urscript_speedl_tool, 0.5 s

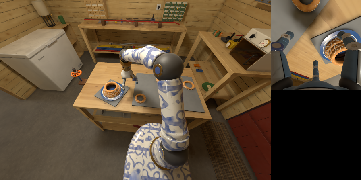R -61 559 498, 0 100 0, -99 0 -11, 130, tips 0 -74 147, 63 36 147, -63 36 147. Base. Head 6 53. Camera 1528, 0 80 60, 100 0 0

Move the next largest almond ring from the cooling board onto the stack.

speedl(in_tool([0.003, -0.237, 0.010, 0.00, 0.00, 0.00]), a=5)
rq_move(22)
set_thumb([0.000, 0.000, 0.000])
set_index([0.000, 0.000, 0.000])
set_middle([0.000, 0.000, 0.000])
set_base([0.000, 0.000, 0.000])
set_head([0.00, 0.00])
